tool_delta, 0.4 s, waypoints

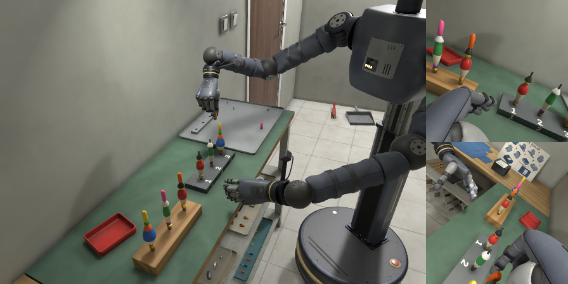R -20 543 1044, 11 99 -7, -35 -2 -94, 1, tips 15 34 124, 16 57 125, 6 45 63, -10 43 56, -22 42 51. L 72 644 763, -9 54 84, 100 4 9, 96, tips 15 12 123, 21 -106 124, 4 -106 125, -12 -107 122, -28 -104 102. Base. Camera 755, -3 54 84, 100 5 0

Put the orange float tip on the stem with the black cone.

R470616476497498523499t501509497i502491497m500500501r500499500l501499501 L500500500 B500500500
